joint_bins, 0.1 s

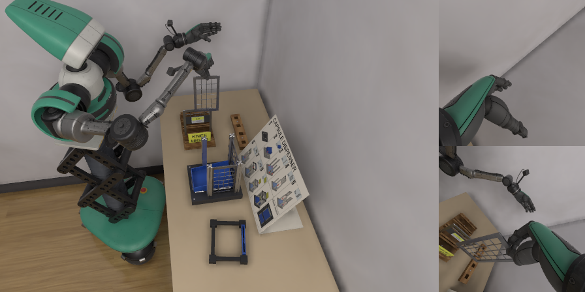R joints 102 21 -71 78 112 -69 -55, 507 81 432, 35 22 -91, -31 95 11, 0, tips 15 42 123, 23 54 125, 6 53 125, -10 42 56, -22 42 51. L joints 10 13 29 132 15 -42 85, 502 418 440, 94 -32 10, -30 -94 -17, 96, tips 15 12 123, 21 -106 124, 4 -106 125, -13 -107 122, -28 -104 102. Torso joints 318. Base. Camera 634 -971 1209, -4 66 -75, 100 9 3

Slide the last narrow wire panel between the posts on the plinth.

131 134 127 121 135 123 118 0 128 128 128 128 128 128 128 128 128 128 128 128 128 128 128 128 128 128 128 128 128 128 255 128 128 128 128 128 128 128 128 128 128 128 128 128 128 128 128 128 128 128
